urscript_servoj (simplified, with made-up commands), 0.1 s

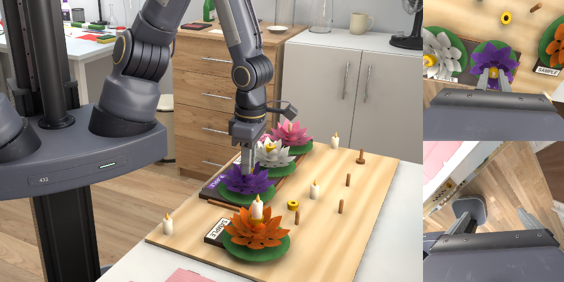R joints 9 8 -10 96 -19 70 -14, 395 -392 283, 0 0 -100, 0 -100 0, 110. L joints -2 25 -34 126 -10 24 19, 319 345 83, -1 0 -100, 63 -77 0, 21. Torso joints 511. Base. Camera 1106 -193 585, -79 44 -42, 49 87 0
right: servoj([0.1573, 0.1457, -0.1799, 1.6745, -0.3239, 1.2232, -0.2379])
right: rq_move(0)
left: servoj([-0.0312, 0.4285, -0.5946, 2.1979, -0.1736, 0.4229, 0.3384])
left: rq_move(207)
set_torso([0.511])
set_base([0.000, 0.000, 0.0000])

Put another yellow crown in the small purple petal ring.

left: servoj([-0.0307, 0.4291, -0.5947, 2.1979, -0.1740, 0.4219, 0.3383])
left: rq_move(172)
set_base([0.000, 0.000, 0.0001])
